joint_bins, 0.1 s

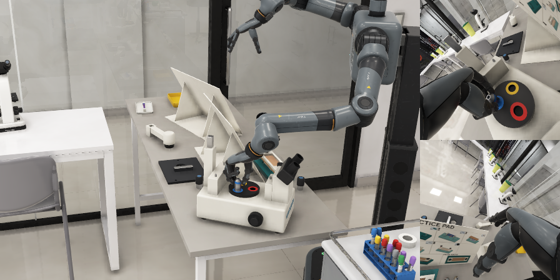R joints 97 38 -66 87 -113 87 -111, 564 68 492, 0 0 -100, 100 0 0, 96, tips 17 -13 122, 29 106 123, 6 107 125, -18 107 121. L joints 1 55 6 75 79 -57 -42, 502 578 152, 0 -1 -100, -94 33 0, 19, tips 18 -29 123, 25 -65 125, 6 -65 124, -13 -41 58. Torso joints 845. Base. Camera 280 2343 1059, 17 -90 -39, -98 -19 2

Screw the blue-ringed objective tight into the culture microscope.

128 128 128 127 128 128 128 255 128 128 128 128 128 128 128 128 128 128 128 128 121 122 127 142 90 137 184 61 128 129 128 128 126 128 128 128 128 128 128 128 128 128 128 128
